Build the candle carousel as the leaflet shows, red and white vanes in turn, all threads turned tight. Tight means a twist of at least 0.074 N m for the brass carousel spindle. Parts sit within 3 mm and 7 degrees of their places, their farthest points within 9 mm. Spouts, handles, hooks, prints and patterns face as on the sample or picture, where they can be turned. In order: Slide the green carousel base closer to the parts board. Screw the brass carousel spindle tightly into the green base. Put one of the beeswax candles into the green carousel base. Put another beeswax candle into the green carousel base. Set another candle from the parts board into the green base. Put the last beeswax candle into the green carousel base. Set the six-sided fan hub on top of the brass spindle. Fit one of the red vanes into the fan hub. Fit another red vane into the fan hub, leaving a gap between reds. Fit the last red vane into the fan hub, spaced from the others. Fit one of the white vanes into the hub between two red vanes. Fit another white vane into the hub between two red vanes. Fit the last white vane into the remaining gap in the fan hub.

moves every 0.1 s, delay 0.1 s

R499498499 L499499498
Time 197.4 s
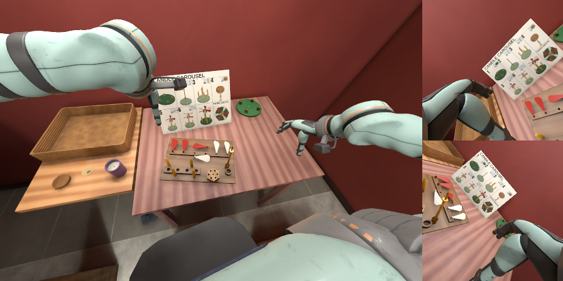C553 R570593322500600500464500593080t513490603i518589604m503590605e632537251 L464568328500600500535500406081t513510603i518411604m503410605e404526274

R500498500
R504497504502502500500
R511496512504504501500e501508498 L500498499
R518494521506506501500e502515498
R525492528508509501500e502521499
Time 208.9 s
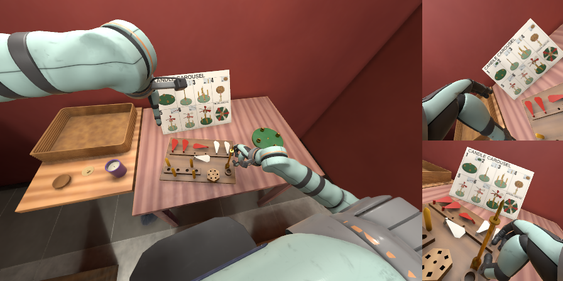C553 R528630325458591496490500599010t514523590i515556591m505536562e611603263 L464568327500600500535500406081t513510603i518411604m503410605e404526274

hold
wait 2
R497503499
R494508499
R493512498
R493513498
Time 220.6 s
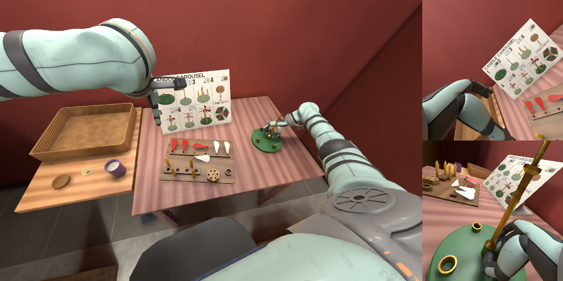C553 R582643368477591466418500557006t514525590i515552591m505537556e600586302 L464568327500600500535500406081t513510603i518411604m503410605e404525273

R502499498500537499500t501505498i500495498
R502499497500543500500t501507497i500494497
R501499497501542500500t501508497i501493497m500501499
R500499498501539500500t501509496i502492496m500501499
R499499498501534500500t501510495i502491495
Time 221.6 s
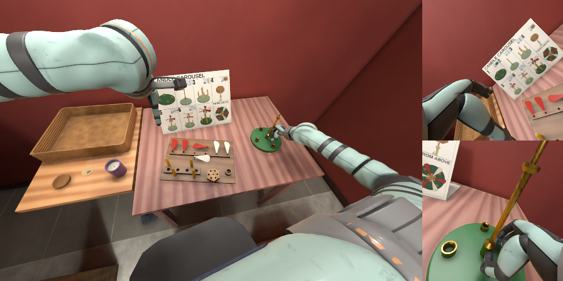C553 R582644369461591512532501595006t514525590i515551591m505538553e619586275 L464568328500600500535500406081t513510603i518411604m503410605e404526274

R499500498501531499500
R499500499500536499500
R500499499500543500500
R500499499501549500500
R499499499501550499500
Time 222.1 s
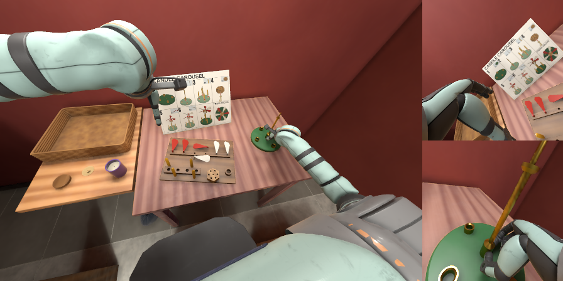C553 R583644369477591534584501554006t514525590i515551591m505538553e601609272 L464568328500600500535500406081t513510603i518411604m503410605e404526274

R498499499500548499500
R497499498500544499500e434520526
R497499498500540499500
R498499499500536500500
R498499499499531500500e449496526
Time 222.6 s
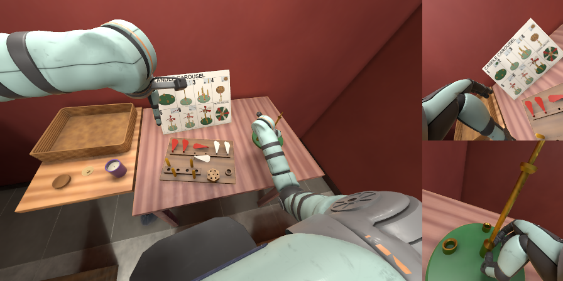C553 R584644369508591540598501478006t514525590i515551591m505538553e568619283 L464568327500600500535500406081t513510603i518411604m503410605e405526274

R498499499499525499500
R499499499499519499500t501508496i501493496
R499498498500510500500t500502499i500498499
R500498498500502500500t500499500i500501500
R500498497500498500500t500498500i500502500
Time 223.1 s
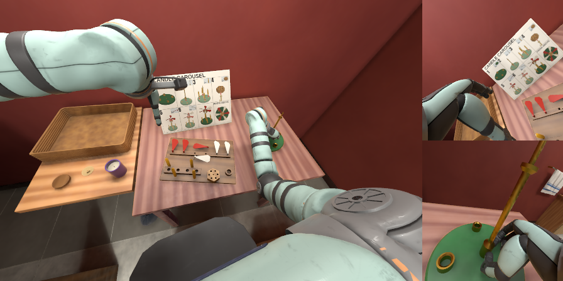C553 R584644368519591536588500452006t514525590i515551591m505538553e556616290 L464568327500600500535500406081t513510603i518411604m503410605e405525273

R500497497500495500500t500497500i500503500
R500498497500483500500t500497500i500503500
R501499496500468500500t500493500i499508500m500499504e541510472
R503500496501456500500i499508501m500499506e564506463
R504500497500448500500t500496500m500499506e578494463
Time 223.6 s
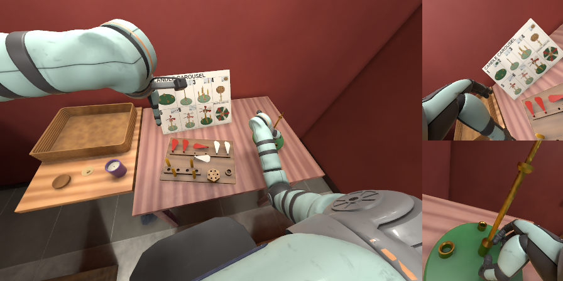C553 R584644368499591541600499504018t514517590i514560591m505536558e573620279 L464568327500600500535500406081t513510603i518411604m503410605e405525274

R503499499500444501500m500500505e584478468
R503499500500444501500
R502498501500445501500m500500502
R501498502500447501500e560444500
R501497503500452501500m500500501
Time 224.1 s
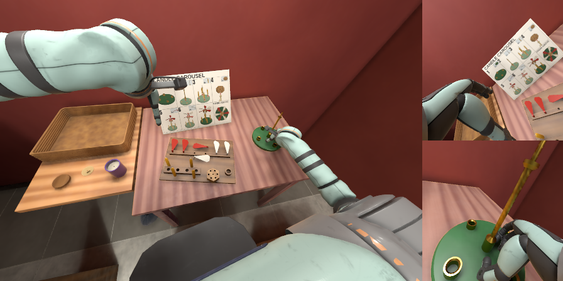C553 R583645368468592523557500582019t514517590i514561592m505536562e612600269 L464568327500600500535500406081t513510603i518411604m503410605e404526274

R501496502500457502500
R501496502500461502500e518454526
R503496504500463500500t501503500e503475526
R502495505501461500500t500502500i500497499
R499496504501456501500t501507499i501493498m500500498
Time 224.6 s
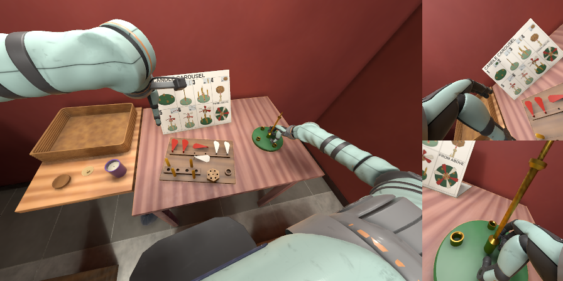C553 R584645369461592493485501599017t514518590i514561592m505536562e619583280 L464568327500600500535500406081t513510603i518411604m503410605e404526274

R496497503500450501500t501511497i502489496m500500497
R494496502500448501500t500499500i500499500m500500501
R493495499501453501500t500501500i500498500m500501500
R494495496501464500500t499495501i499504502m500500502
R496496495500480499500m500500501
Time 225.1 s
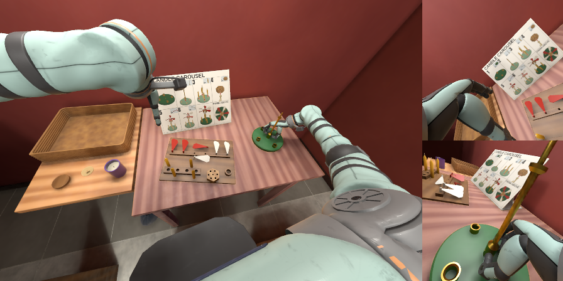C553 R582644369477591467416499554011t514522590i515556590m505537561e598585305 L464568327500600500535500406081t513510603i518411604m503410605e404526273

Rt500497501
Rt500499501m500500501
hold
R500498498
Rt500503499i500497500
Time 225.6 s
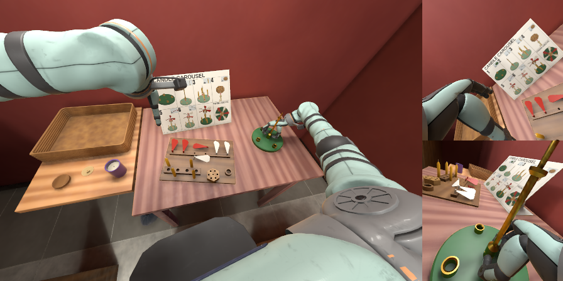C553 R582644369480591465413500549015t514520591i514558591m505537563e596584307 L464568327500600500535500406081t513510603i518411604m503410605e404526274

R499498499t501505499i501495500
R499498499500501500500t501505500
R499497498t500501500i500495500
R499497498500502500500t499498500i500495500
R500498499500512499500i500495500
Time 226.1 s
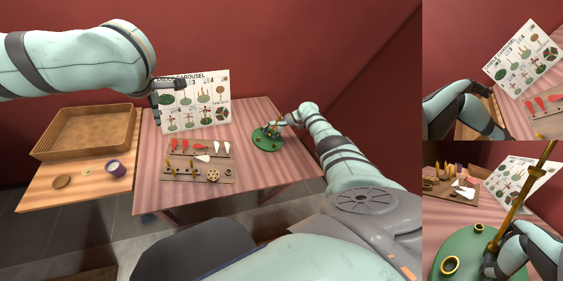C553 R582644369479591465414500551009t514522591i515552592m505536563e596584307 L464568327500600500535500406081t513510603i518411604m503410605e404526273

R501498499500525499500t500503499i500498499m500500499
R502498498500536500500t501509497i501494496m500500497
R502499497501542501500t502513495i502490493
R501499497501543500500m500500497
R500499497501540500500t501511495m500500497
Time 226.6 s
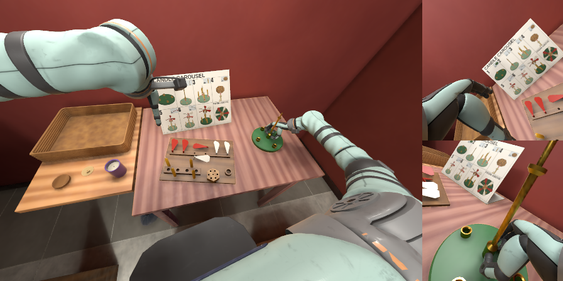C553 R583644370463592484462501592007t514524590i515551591m505536560e614586286 L464568327500600500535500406081t513510603i518411604m503410605e404526274

R499499498501536500500
R499500498500532501500m500500497
R498500497500528501500
R498500497500527501500
R498500497501529500500m500500498
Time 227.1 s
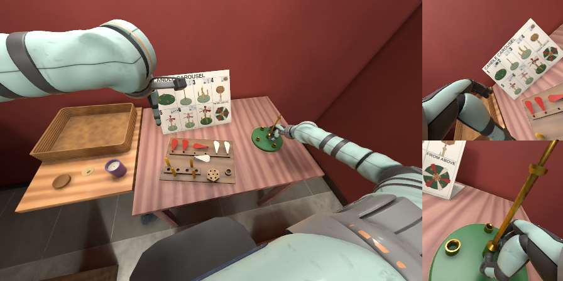C553 R583644370460591507520501598007t514525590i515552591m505537556e621580278 L464568327500600500535500406081t513510603i518411604m503410605e404526274

R499500498501532500500
R500499498500537500500
R500499498500542500500m500501498
R499499498501548499500
R498499498501551499500
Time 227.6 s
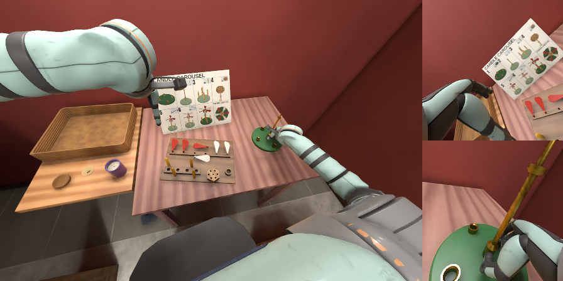C553 R583644370476591533580500559007t514525590i515552591m505537553e607603273 L464568327500600500535500406081t513510603i518411604m503410605e404526274

R498499499500550500500
R498499499500546500500
R497498499500537499500
R497498499499527499500t501507497i502491496
R498498498499514500500t500502499i500497499e471503511
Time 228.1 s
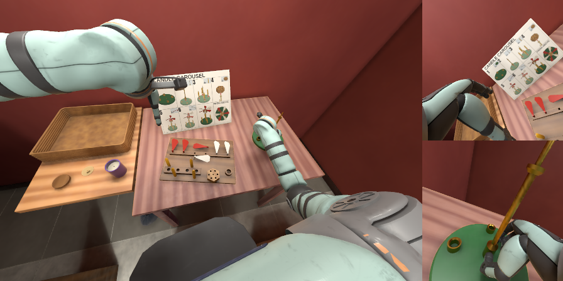C553 R584644370504591541599500488007t514525590i515552591m505538553e576617283 L464568327500600500535500406081t513510603i518411604m503410605e405526274

Rt500499500i500501500
R499497497500499499500t500498500
R500497496500494499500t500497500i500502499
R501498497500483500500t500497500i500502499
R501499497500470500500t499494501i499507500m500500502
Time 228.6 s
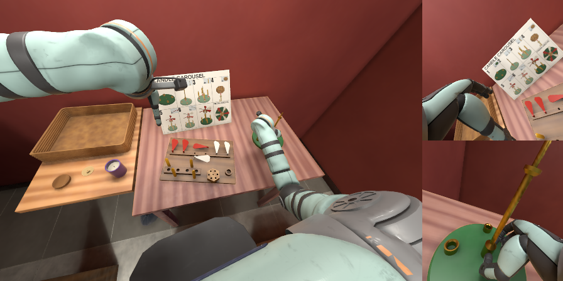C553 R584644369502591540600500497011t514522590i515554591m505538553e578618280 L464568327500600500535500406081t513510603i518411604m503410605e405526274

R503500497500459500500t499495500i499507500m500500505e565481476
R504500498500451501500m500498506
R503499499500448501500m500499506
R502498501500449501500m500500505
R500498502500453501500e545447504
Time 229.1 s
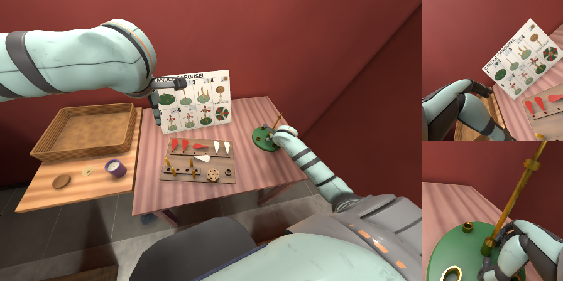C553 R584645369471592527567500574019t513517590i514561591m505536560e611600271 L464568327500600500535500406081t513510603i518411604m503410605e404526274

R500497502500458501500
R501497502500464501500m500500501
R501496502500468501500
R502496502500470501500e504470522
R503496503500469500500t501503500i500497501
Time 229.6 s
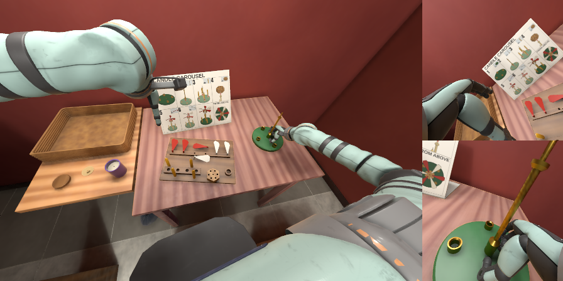C553 R584645369460592501506501600019t513517590i514561591m505537562e621577280 L464568327500600500535500406081t513510603i518411604m503410605e404526274

R501496504500464500500t501502500i500498500
R498497503500458501500t501507499i501494499m500500498
R496497502501453501500t500501500i500499500m500500501
R494497501501452501500t500504499i501495499m500500499
R493496499500457500500t500499501i500501501m500500501
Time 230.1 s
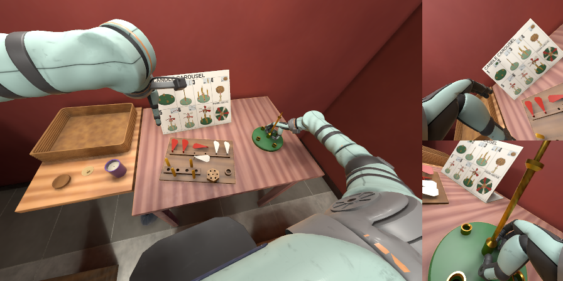C553 R584645370469591473433500574012t514521590i514557591m505536562e606586297 L464568327500600500535500406081t513510603i518411604m503410605e404526274

R494495497500465499500
R496495496500480499500
hold
hold
Ri500501500
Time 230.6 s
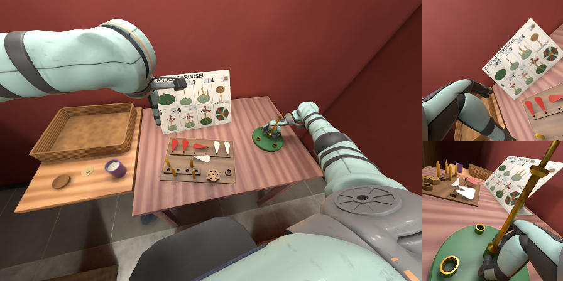C553 R583644369480591465413499549014t514520591i514558592m505537563e594582309 L464568327500600500535500406081t513510603i518411604m503410605e404525273

hold
hold
R499498497
hold
hold
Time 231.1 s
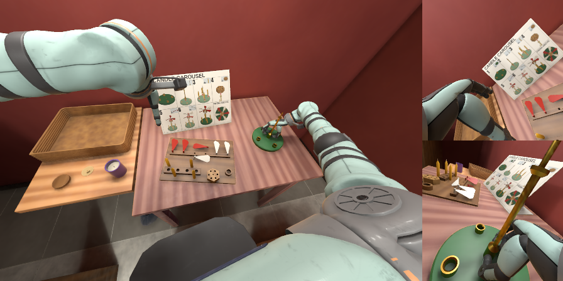C553 R583644369480591465413500549014t514520591i514558592m505537562e594583309 L464568327500600500535500406081t513510603i518411604m503410605e404526273

hold
R499497497
hold
Re493505502
hold
Re493504503
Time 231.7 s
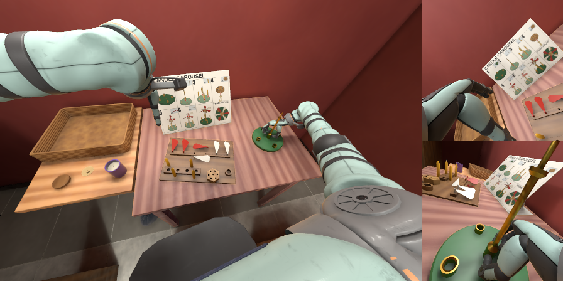C553 R583644369480591465413500549014t514520591i514558592m505537562e593584309 L464568327500600500535500406081t513510603i518411604m503410605e404526273

hold
hold
Rt500501500i500499500
R500498499500501500500t500505500i500495500
R501497499
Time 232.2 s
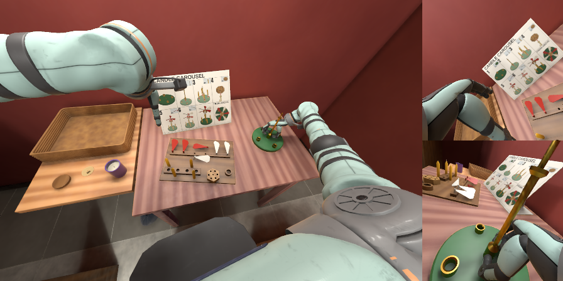C553 R583644369480591465413500550012t514522591i514557592m505537562e592585309 L464568327500600500535500406081t513510603i518411604m503410605e404526274

Ri501495500
R498497498500501500500t500498499i501495500
R499498498500509500500i501495500
R500498499500519500500t500501499i500498499
R501498498501529500500t501508497i501494496m500500498
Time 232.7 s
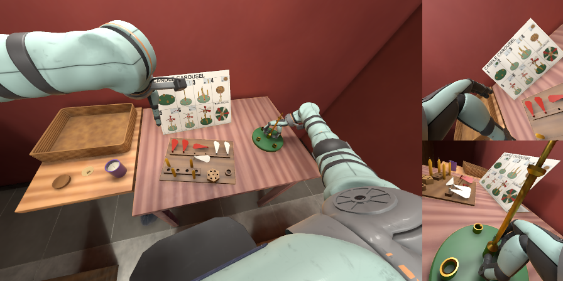C553 R583644370475591467421501561009t514522590i515551592m505537562e598588303 L464568327500600500535500406081t513510603i518411604m503410605e404526273

R501498497501536500500t502513495i502491494m500500497
R501498497501538500500t502512495i502490494
R500499497500538500500t502513494i502487493m500500497
R499499498500535501500
R499499498501532501500m500500497
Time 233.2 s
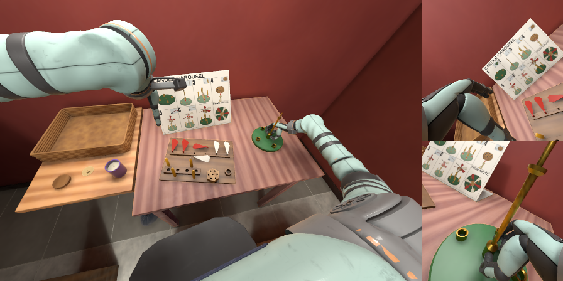C553 R583644370461591490477501597007t515524590i516551592m505537558e612594280 L464568327500600500535500406081t513510603i518411604m503410605e404526274

R500500498501528500500t501513494
R500500498500525500500e503505486
R499500498500524500500m500500498
R499500498500525500500
R499500498500526500500
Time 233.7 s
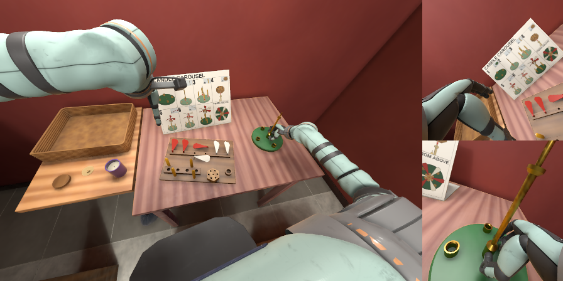C553 R583644370461591510526500597007t515524591i516551592m505537555e613597272 L464568327500600500535500406081t513510603i518411604m503410605e404526274

R499500498500529500500m500500498
R500500499500534500500
R500499499500540500500
R499499498500546499500m500501499
R498499498500550499500
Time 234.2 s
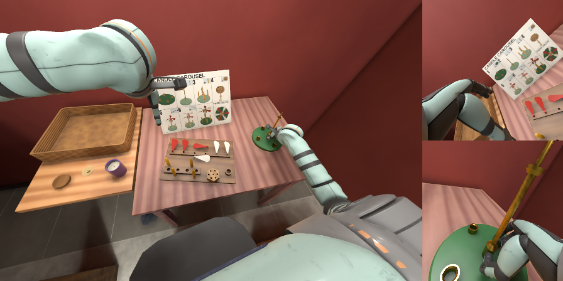C553 R584644370476591533581500559007t515524591i516551592m505537553e594614270 L464568327500600500535500406081t513510603i518411604m503410605e404526274

R498499498500549499500
R497499499500544499500
R497499499500536500500
R497499499499528500500t501510495i501490495
R498498499499515499500t500503499i500496499
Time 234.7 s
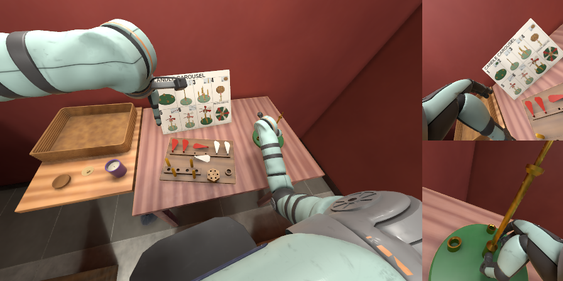C553 R585644370504591541599501489007t514524591i516551592m505538553e564620282 L464568327500600500535500406081t513510603i518411604m503410605e405526274

Rt500499500i500501500
R499498498500499500500t500498500
R500498497500495500500t500498500i500502500e509501497
R501498497500484500500t500497500i500502500e525502487
R501499497500470500500t499494500i499507500m500500501
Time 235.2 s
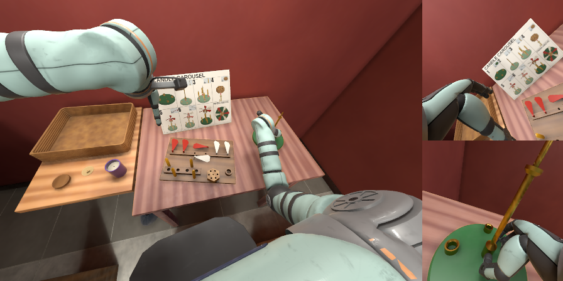C553 R585644370502591541600500496011t514522591i516554592m505538553e567620279 L464568327500600500535500406081t513510603i518411604m503410605e405525274

R503500497500458500500t500494500i499508499m500499505
R504500497500450501500t500497499m500498506e574482471
R503499499500446501500t500499500i499503500m500499506e578468479
R502498501500446501500i499501500m500500505
R501498502500453501500
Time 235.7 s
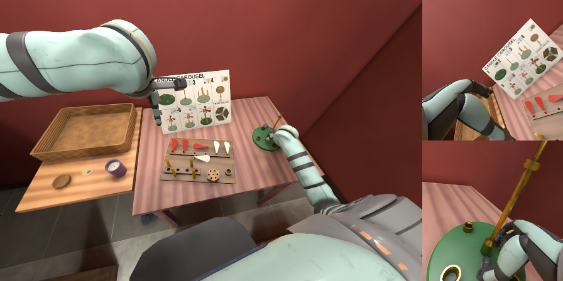C553 R585645370470592526565500576019t514517591i514561592m505536560e602609268 L464568327500600500535500406081t513510603i518411604m503410605e404526274

R500497502500460501500
R501496502500466501500m500500501
R502496502501470501500
R501497502501472501500
R501497502500471500500t500503500i500497500e499490520
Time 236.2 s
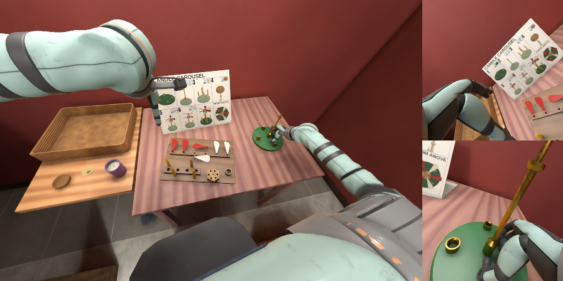C553 R585645370460591503508500600019t514517591i514562592m505536562e616591275 L464568327500600500535500406081t513510603i518411604m503410605e404526274

R500497503500466500500t500503499i500498499
R498497503500460500500t500507498i501494498m500500498
R497497503500454500500t500501500i500499500m500501500
R496497503500450501500t501504499i501495499m500500499
R494496500500454501500t500499501i500501501m500500501
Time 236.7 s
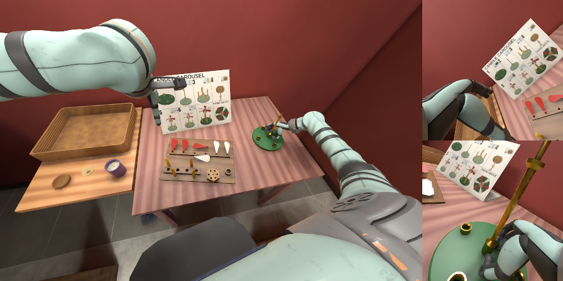C553 R584645371469591473435500576013t514521590i514557591m505537561e603589297 L464568327500600500535500406081t513510603i518411604m503410605e404526274

R493494497500463500500m500500501
R495494496500479499500
R497495496500492499500
hold
hold
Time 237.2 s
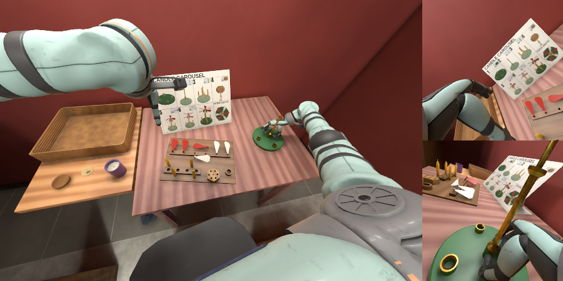C553 R583644370480591465413499549014t514521591i514558591m505537562e591582312 L464568327500600500535500406081t513510603i518411604m503410605e404525273

R499498498500502499500t501503500i500498500
R499498498t501505500i501495500
R499497497i500495500
Rt500499499i501495500
R499498498500508500500i500495500
